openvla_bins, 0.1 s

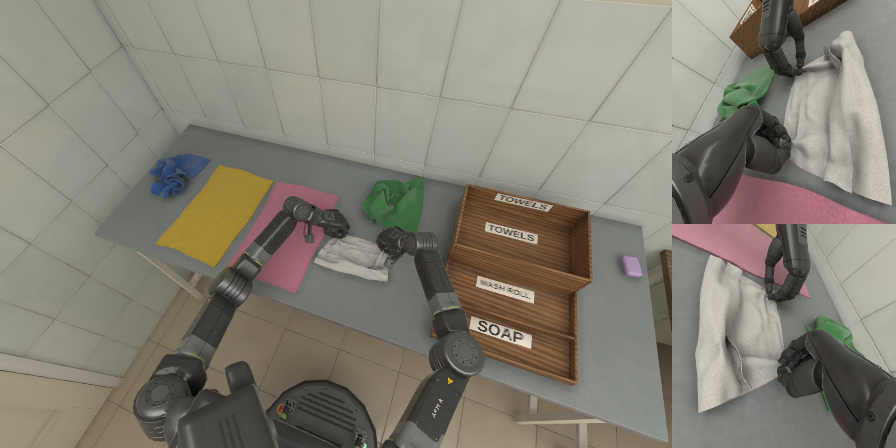R 175 94 1110, 6 52 86, -60 -67 44, 0, tips 17 48 118, 21 61 123, 4 61 123, -12 63 122, -28 65 110. L 4 44 1157, 10 52 85, -97 22 -2, 0, tips 17 -47 118, 21 -60 123, 4 -60 123, -12 -63 121, -27 -65 110. Base. Camera 1010, -7 -53 -84

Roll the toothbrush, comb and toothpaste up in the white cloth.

128 128 128 128 128 128 0 128 125 130 128 130 129 128 128 129 128 127 128 128 127 128 128 128 128 128 128 128 0 128 132 129 128 126 130 128 128 129 128 129 128 128 129 128 128 128 128
